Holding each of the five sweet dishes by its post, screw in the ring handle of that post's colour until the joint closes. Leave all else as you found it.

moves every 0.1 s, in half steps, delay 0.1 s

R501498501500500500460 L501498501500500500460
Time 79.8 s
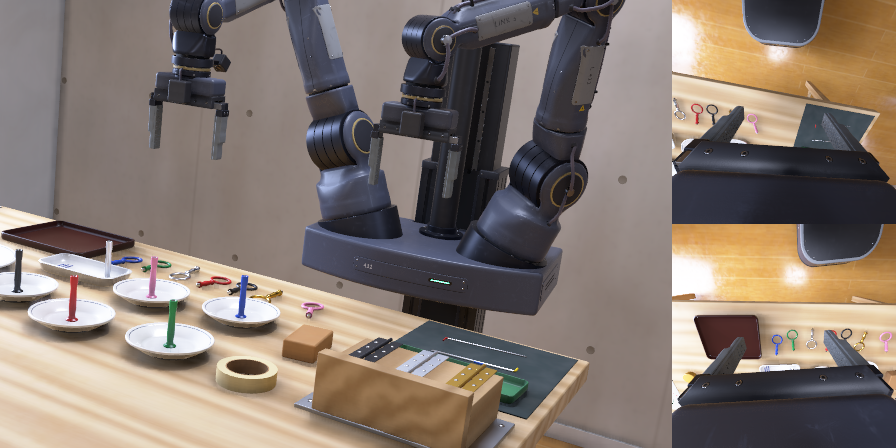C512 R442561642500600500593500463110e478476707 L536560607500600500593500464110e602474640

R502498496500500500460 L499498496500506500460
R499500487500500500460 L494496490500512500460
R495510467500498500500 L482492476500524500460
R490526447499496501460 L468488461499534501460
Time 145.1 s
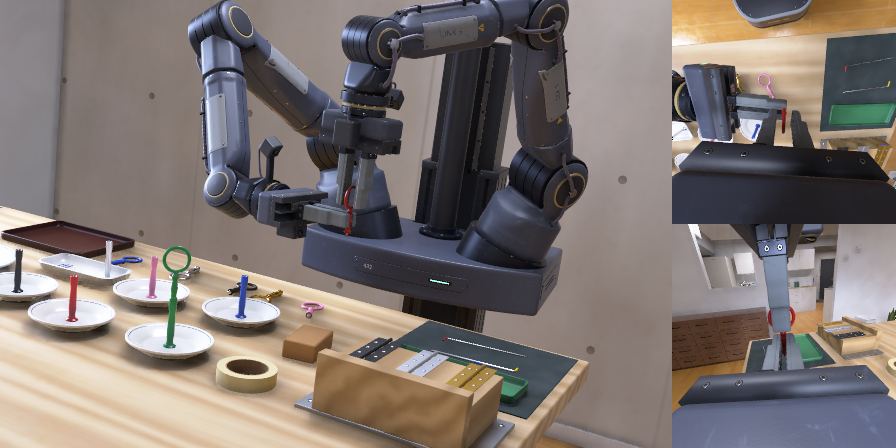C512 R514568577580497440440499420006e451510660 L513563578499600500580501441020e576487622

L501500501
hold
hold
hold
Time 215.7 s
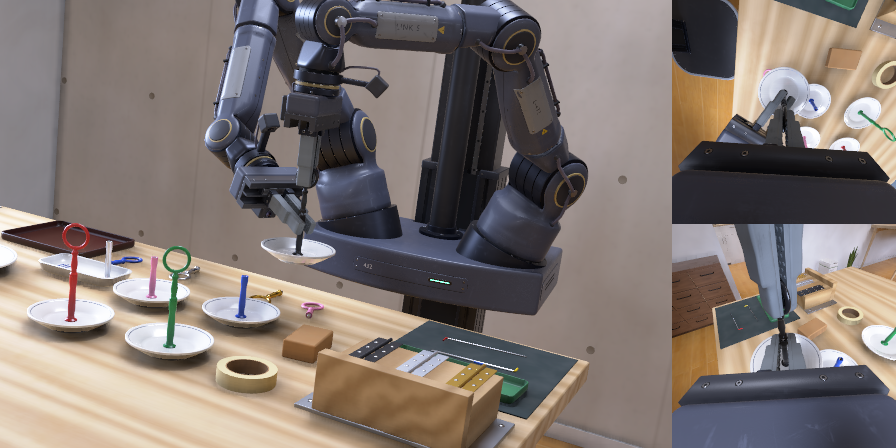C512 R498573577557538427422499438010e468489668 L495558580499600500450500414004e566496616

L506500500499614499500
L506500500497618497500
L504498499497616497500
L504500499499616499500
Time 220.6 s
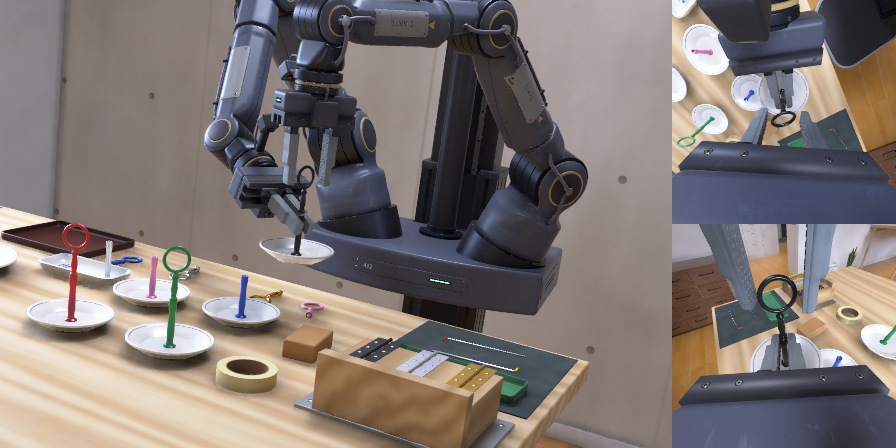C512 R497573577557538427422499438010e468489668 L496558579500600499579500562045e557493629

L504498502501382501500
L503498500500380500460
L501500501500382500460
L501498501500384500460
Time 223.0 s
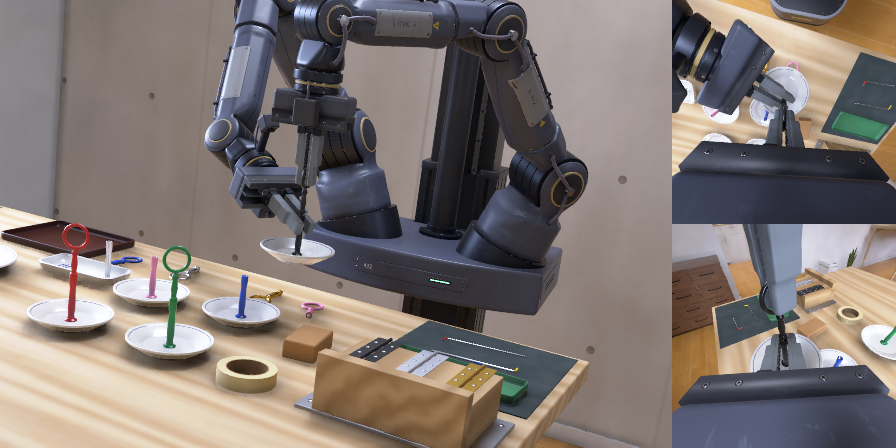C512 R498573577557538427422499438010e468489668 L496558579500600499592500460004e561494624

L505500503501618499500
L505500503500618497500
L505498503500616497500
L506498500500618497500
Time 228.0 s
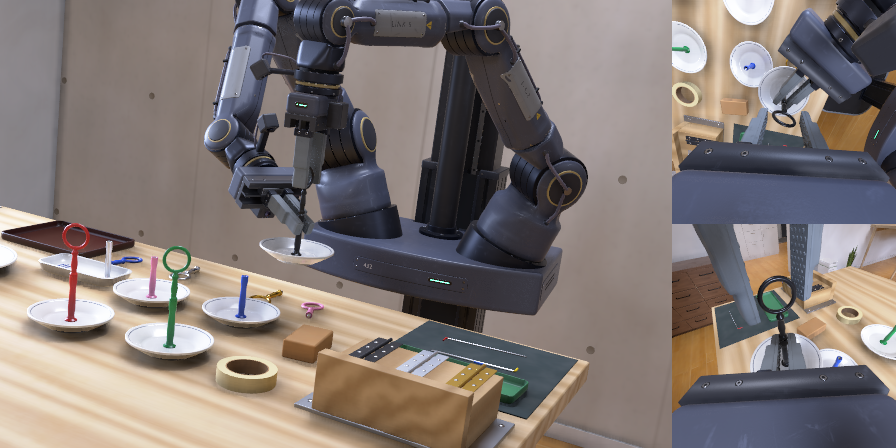C512 R497573577557538427422499438010e468489668 L496558579500600500511500599045e554494632

L504500502499390501460
L503498500500428500500
hold
L503498500500496500468
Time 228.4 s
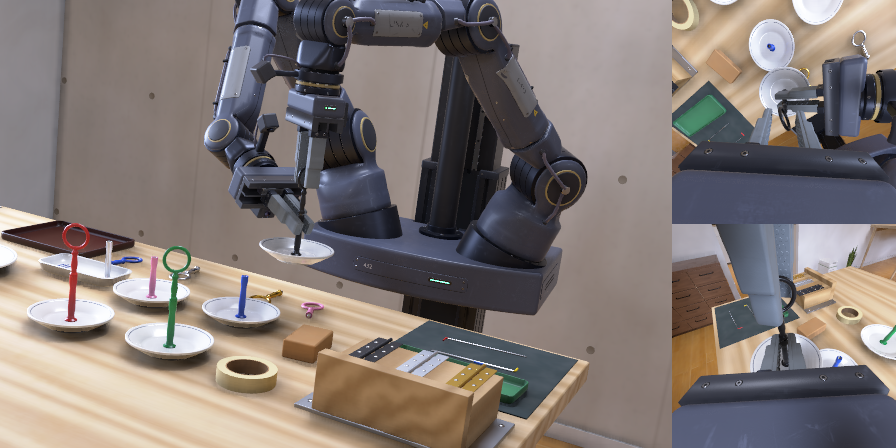C512 R497573577557538427422499438010e468489668 L496558580500600500460500592018e553494634

hold
hold
hold
L503500500500546500500
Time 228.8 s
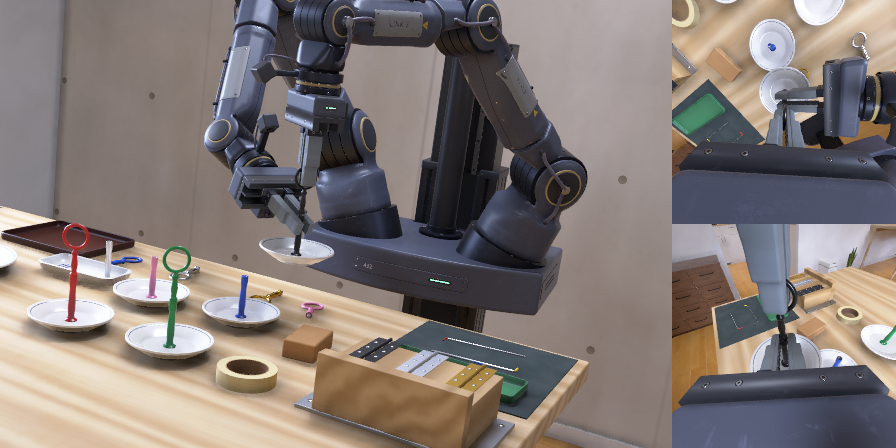C512 R497573577557538427422499438010e468489668 L496558580500600500460500592004e553494634

L503500500500592500500
L503500500500614500500
L503498503500614500500
L503498503500618500500
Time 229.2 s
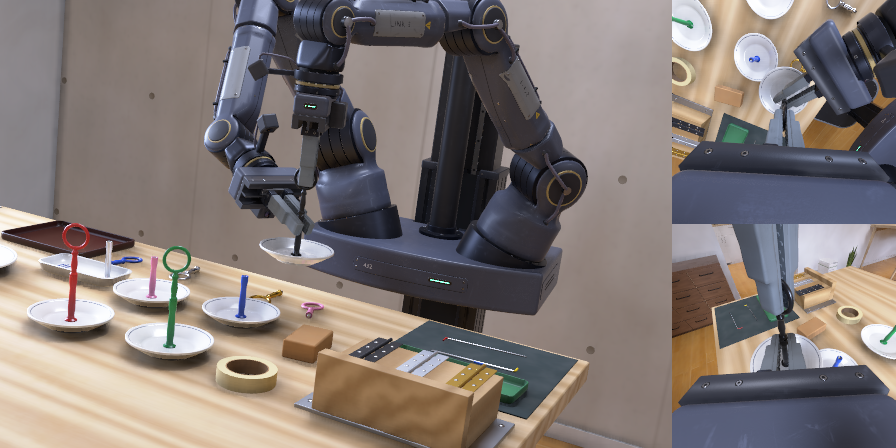C512 R497573577557538427422499438010e468489668 L496558579500600500530500595004e555494631

L503500503500620500500
L504500502500616500500
L504500502500616500500
L504500502500616500500
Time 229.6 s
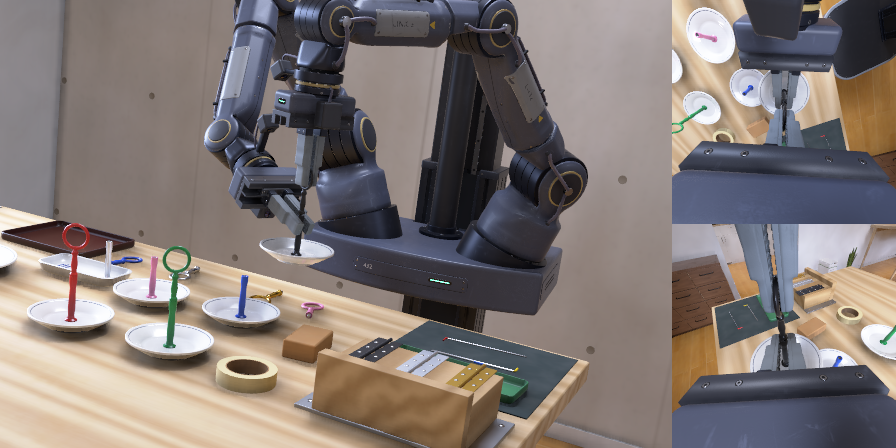C512 R497573577557538427422499438010e468489668 L496558579500600500587501550004e558493628

L503500503499616499500
L503500503499616499500
L503500503500616497500
L504500502501618499500
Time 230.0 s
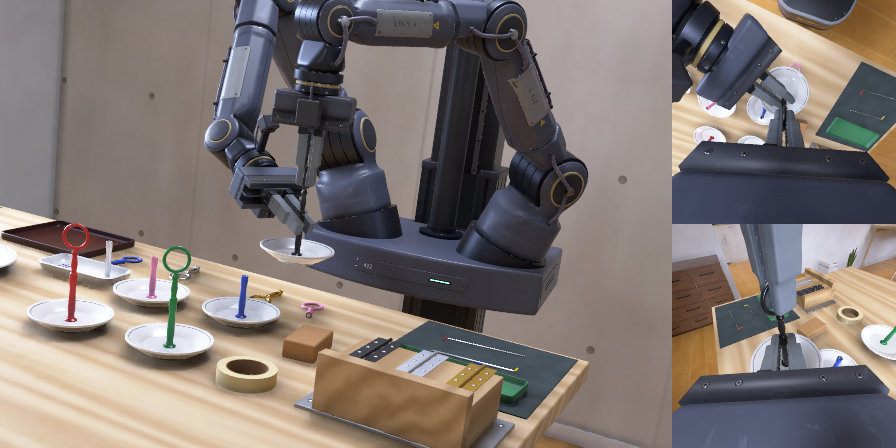C512 R498573577557538427422499438010e468489668 L496558579499600499596500471004e561493625

L504500502501618499500
L505500503500618497500
L505500503500616497500
L505500503500618497500
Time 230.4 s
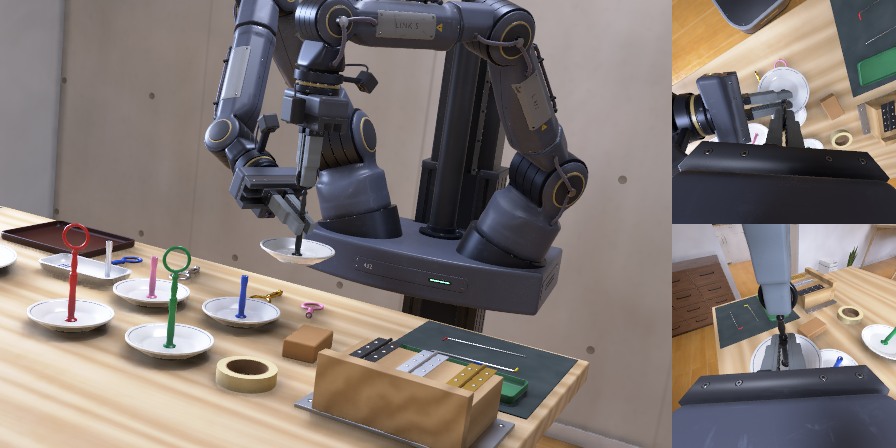C512 R498573577558538427422499438010e468489668 L495558580499600500533500406004e564495620

L506500500500618497500
L506500500500616497500
L506500500499616499500
L506500500499616499500
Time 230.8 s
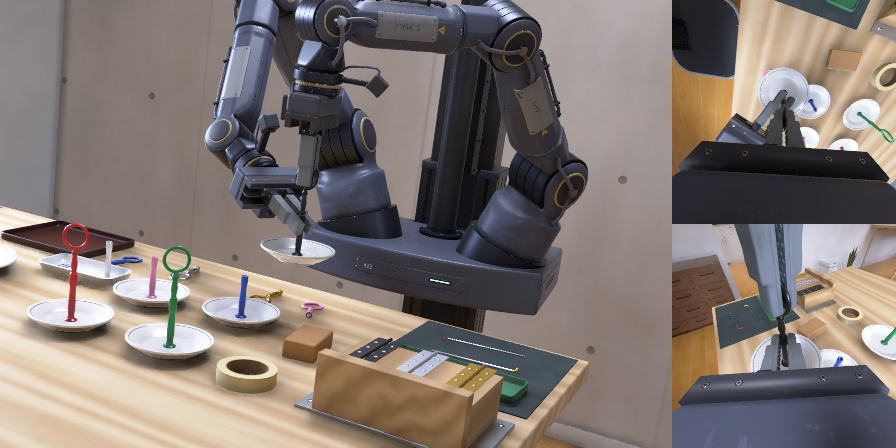C512 R498573577557538427422499438010e468489668 L496558580499600500451500413004e566496616

L506500500499616499500
L506500500499616499500
L504500499499616499500
L503500500499618499500
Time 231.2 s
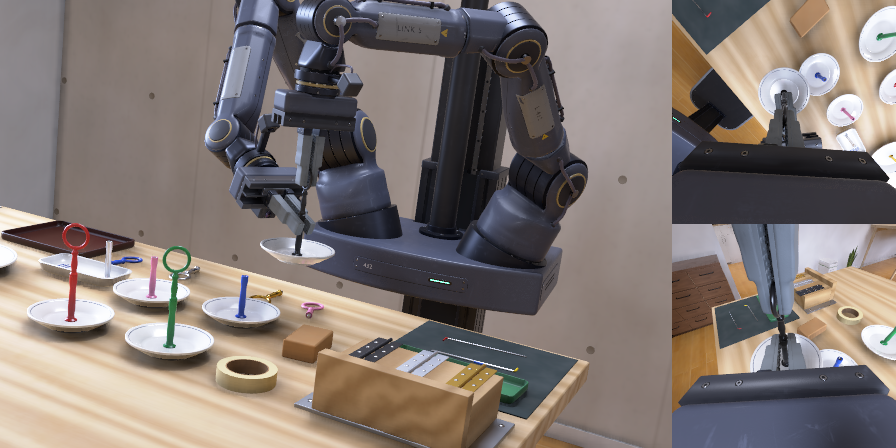C512 R498573577557538427422499438010e468489668 L496558580499600500403499476004e568498613

L503500500499618499500
L506500500499616499500
L506500500499610499540
L503500500499574499540
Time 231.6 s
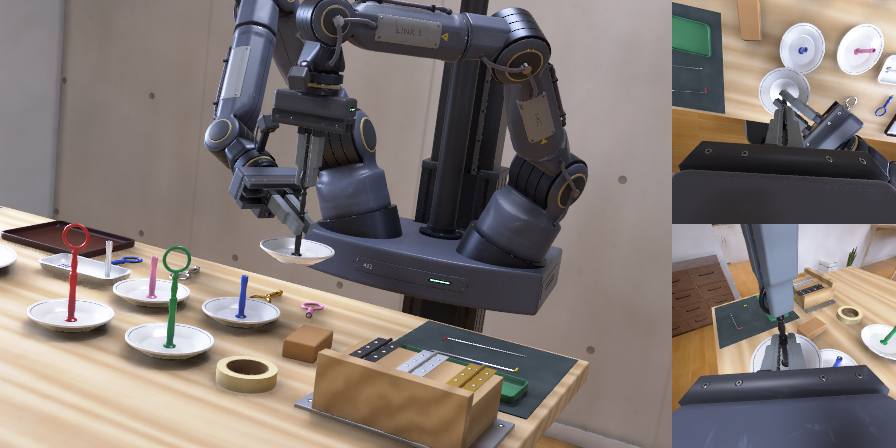C512 R498573577557538427422499438010e468489668 L496558580500600500412500547004e568500610

L503500500500532500540
L501500501500508500536
hold
hold
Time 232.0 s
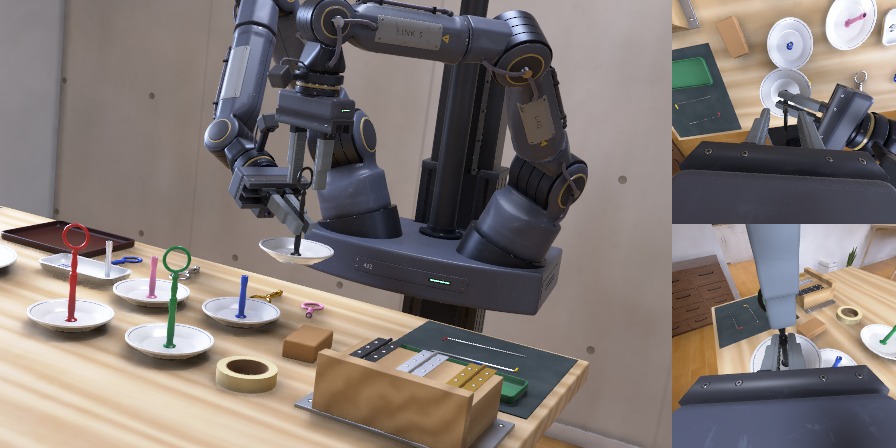C512 R497573577557538427422499438010e468489668 L496558579500600500425500566045e569501609

hold
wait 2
L503498503500454500500
L503498503500408500500
L501498501500384500500
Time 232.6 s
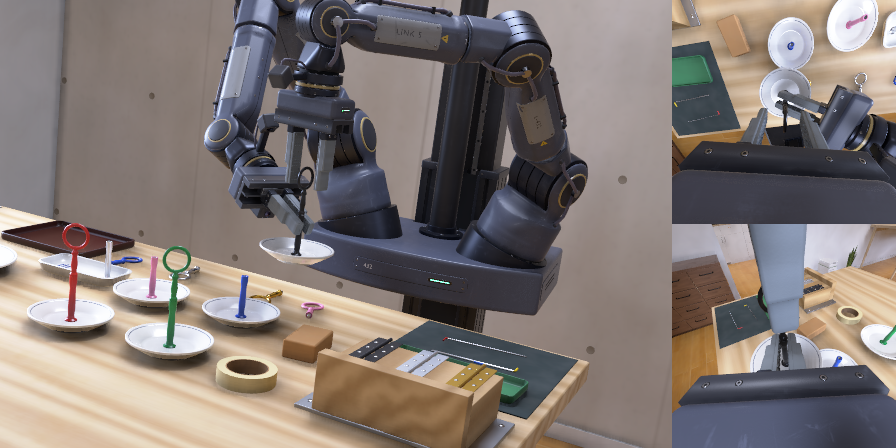C512 R497573577557538427422499438010e468489668 L496558580500600500413500549046e568500611

L503498500500384500500
L503496500499380501500
L504496502499382501500
L503498503501384501500
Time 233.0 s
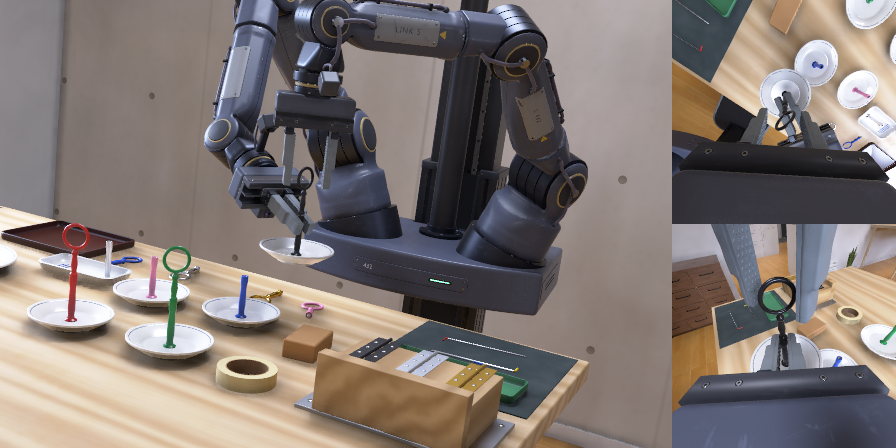C512 R497573577557538427422499438010e468489668 L496558579500600500405500469046e567498614

L501500501501382501500
L501500501500384500500
L501498501500382500500
L501498501500382500500
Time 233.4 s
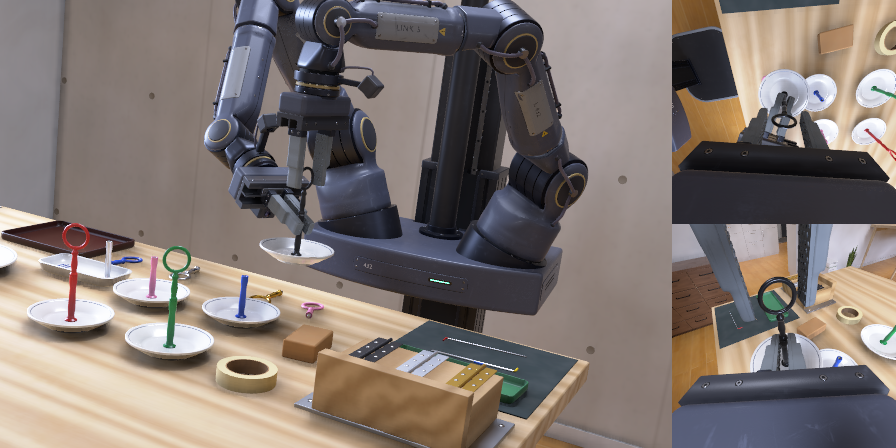C512 R497573577557538427422499438010e468489668 L496558579500600500450500413046e565496616

L503498500500384500500
L504498502500384500500
L503498503500382500500
L503498503500384503500
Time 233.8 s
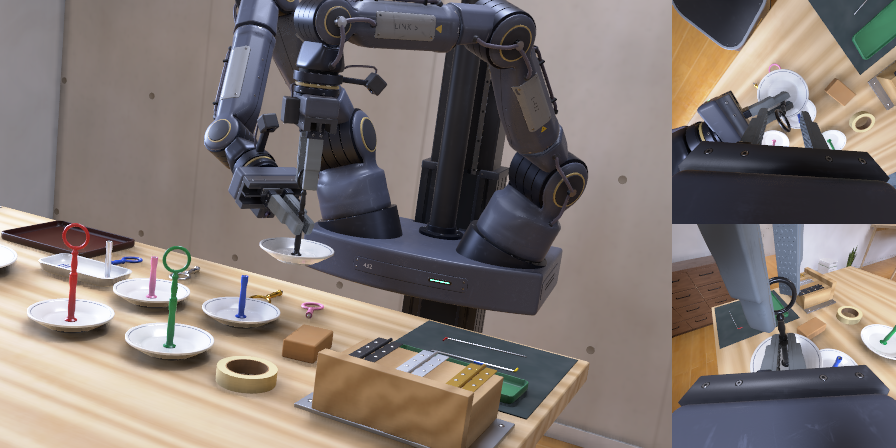C512 R497573577557538427422499438010e468489668 L496558579500600500531500405046e563495620

L501500501499384501500
L503498500500382500500
L501498501501384501500
L503498500501384501500
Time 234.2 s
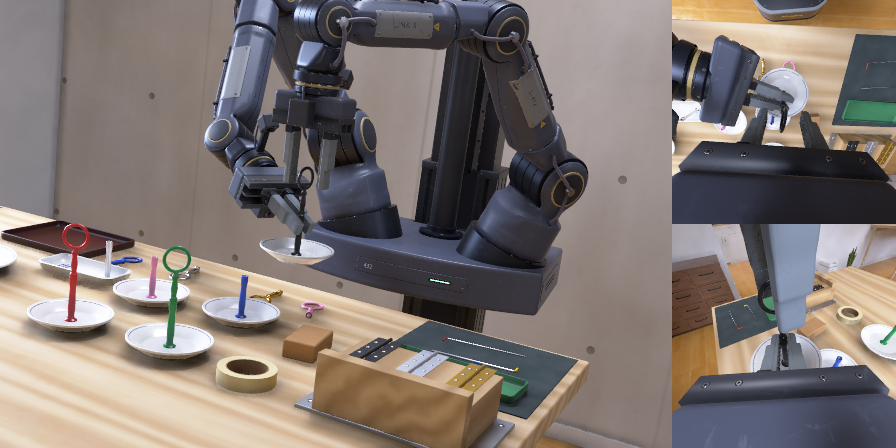C512 R497573577557538427422499438010e468489668 L496558579500600500595500468046e560494624

L504498502500382500500
L504500502500384500500
L503498503500380500500
L501498501500382500500
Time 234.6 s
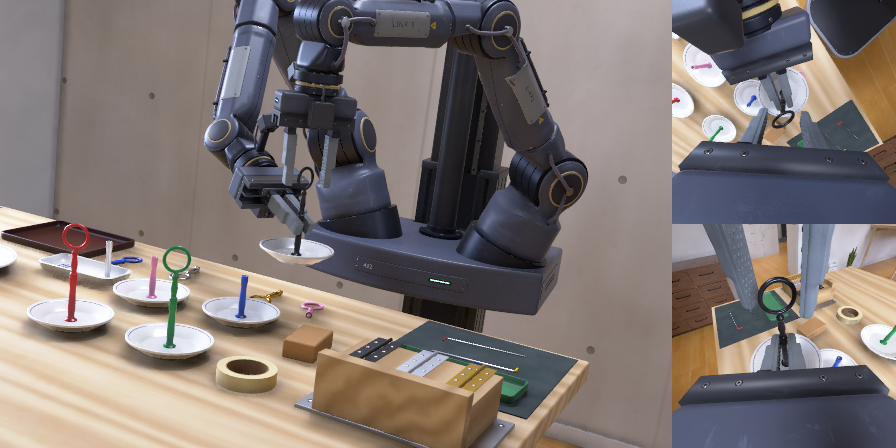C512 R497573577557538427422499438010e468489668 L496558579500600500587500549046e558494628

L501498501499382501500
L503498500499384501500
L504498502501382501460
L501498501501382501460
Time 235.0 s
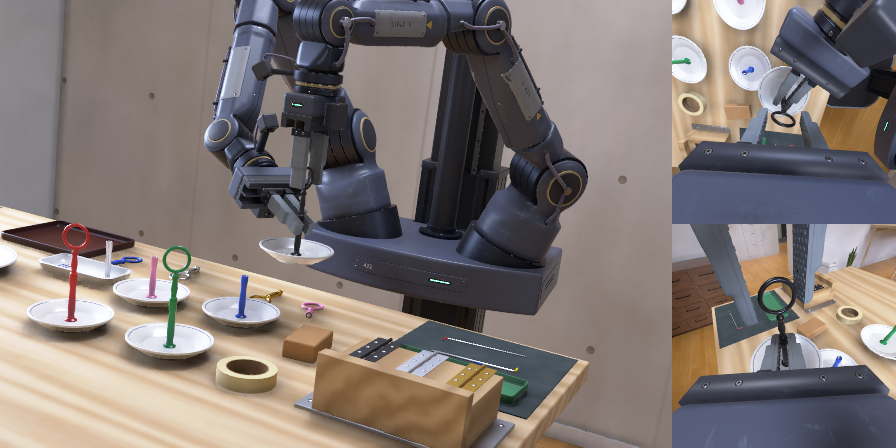C512 R497573577557538427422499438010e468489668 L496558579500600500522500598046e555494632

L501500501500388500460
L501498501500428500500
L504498502500472500500
L504498502500496500470
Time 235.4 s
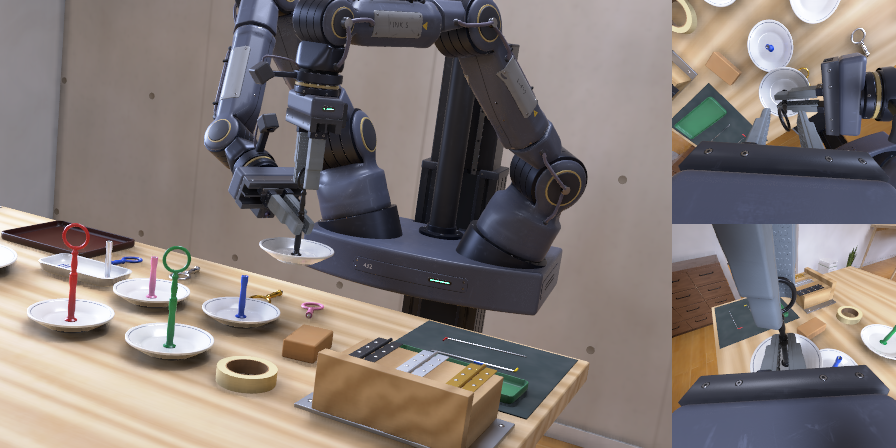C512 R497573577557538427422499438010e468489668 L496558580500600500460500592023e553494634

hold
hold
hold
hold
L503500500499546501500
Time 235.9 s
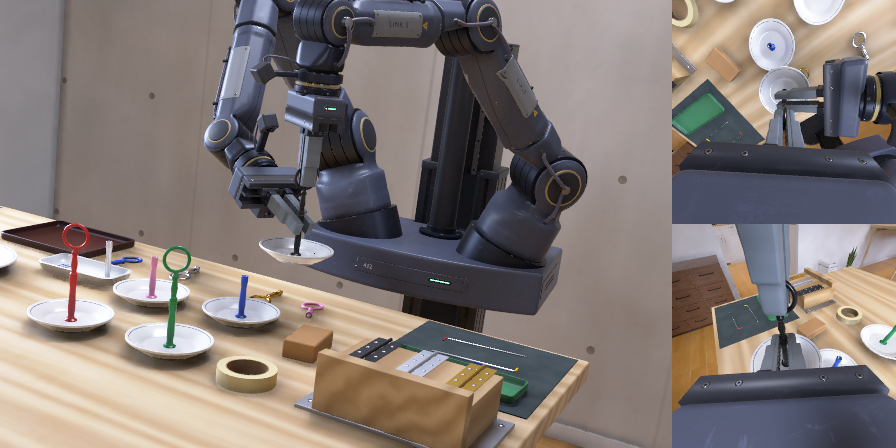C512 R497573577557538427422499438010e468489668 L496558580500600500460500592004e553494634

R504498502500498500500 L503500500499592501500
R504498502500494500500 L503498500500616500500
R504496502500492500500 L503498500500614500500
R501498501500490500500 L501498501500616500500
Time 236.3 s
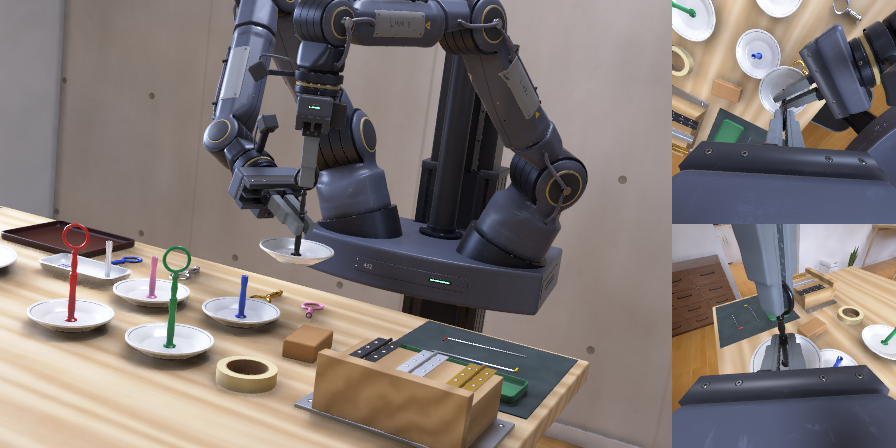C512 R497573577559538428423499437010e468489667 L496558579500600500511500599004e555494632

R504498502499490501500 L503498503500618500500
R503498500499488501500 L503500503500616500500
R504498502500486500500 L504498502500618500500
R504498502500486500500 L503500503501616499500
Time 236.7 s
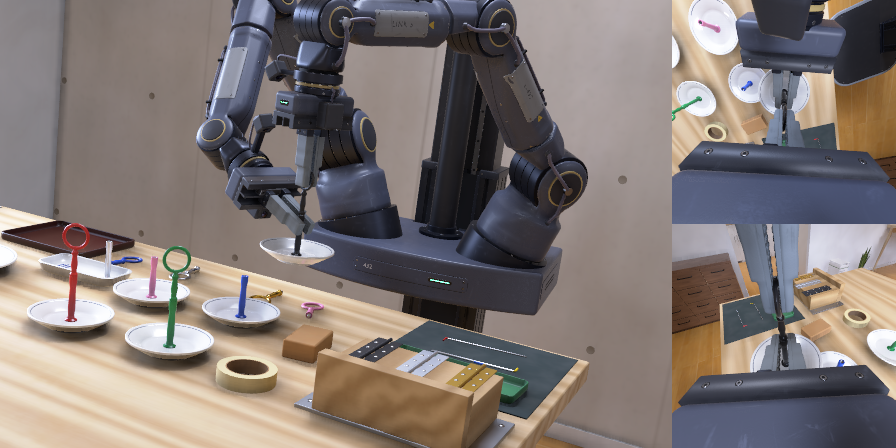C512 R498573577565537434429499430010e467491665 L496558579500600499586501551004e559493627

R501498501501486501500 L503500503501618499500
R501498501501486501500 L503500503501616499500
R503496500500486500500 L504498502501620499500
R503498500500488500500 L505500503501618499500
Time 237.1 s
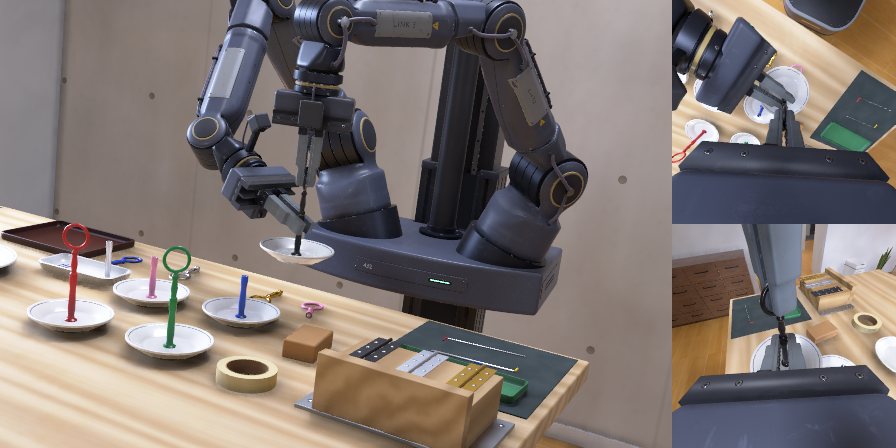C512 R498573578571538441436499423010e467493663 L496558579499600499596500471004e561494623

R501498501500486500500 L505500503501618499500
R501498501499486501500 L505500503500618497500
R500498500499486501500 L504500502500614497500
R499498501500488500500 L504500502500616497500
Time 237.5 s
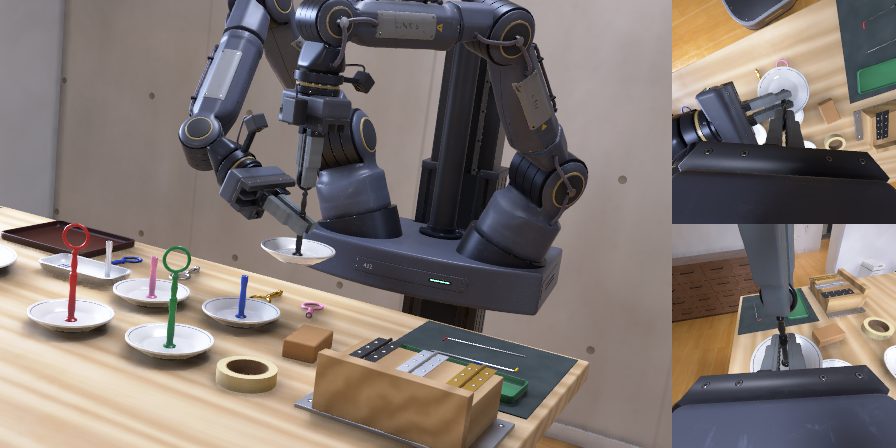C512 R499573578577538448445499417010e466495660 L496558579499600499541500409004e564495620

R500496503500488500500 L504498502500616497500
R500498503500486500500 L507500502500616497500
R500498503500486500500 L507500502499618499500
R500498503500486500500 L506500500499618499500
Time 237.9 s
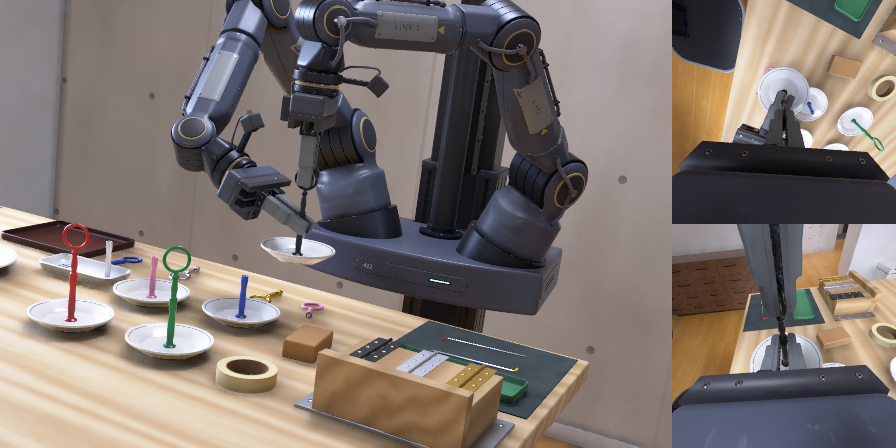C512 R499573578581538455452499412010e466496659 L495558580499600500472500404004e565496617

R500498503500486500500 L506498500499618499500
R500498503500486500500 L506500500500618497500
R500498503500488500500 L504500499499616499500
R500498503500490500500 L504500499499618499500
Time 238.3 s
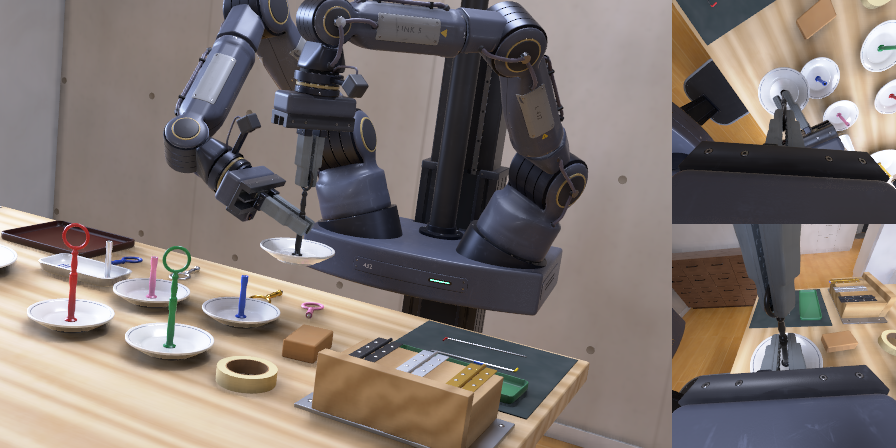C512 R499573578585538464461499408010e466499656 L496558580499600500410499457004e567498613

R500498503500494500500 L506500500499616499500
R500498503500496500500 L506500500499618499500
L506498500499608499540
R501496501500498500500 L503500500499574499540
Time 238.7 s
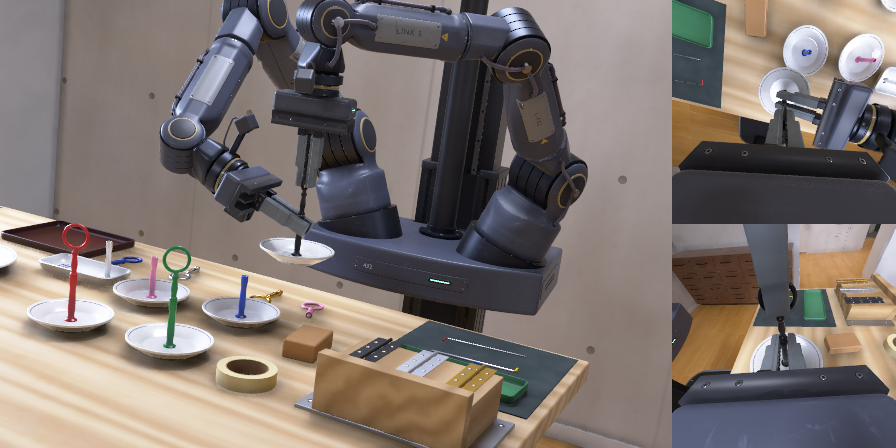C512 R499573578587538469466500406010e466500654 L496558580500600500412500548004e569501610

R501498501 L503500500500530500540
L503500500500508500540
L503498503500502500530
hold
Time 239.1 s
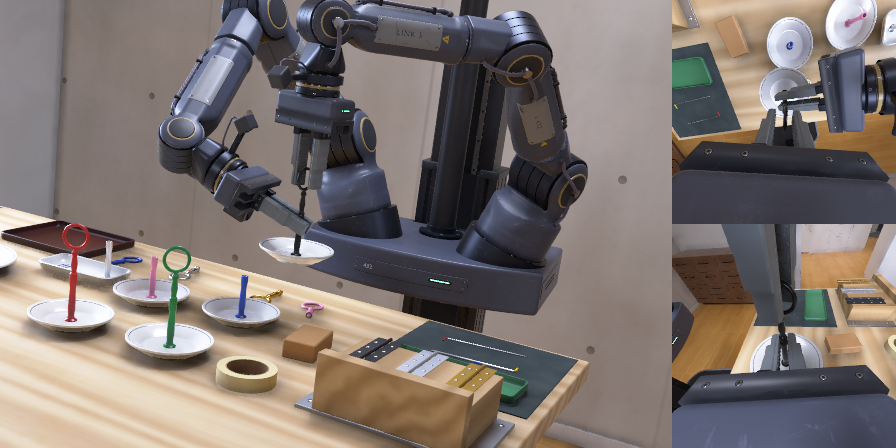C512 R498573578587538469467500406010e466500654 L496558579500600500425500567037e569501609

hold
hold
hold
L503498500500454500500
L503498500500406500500
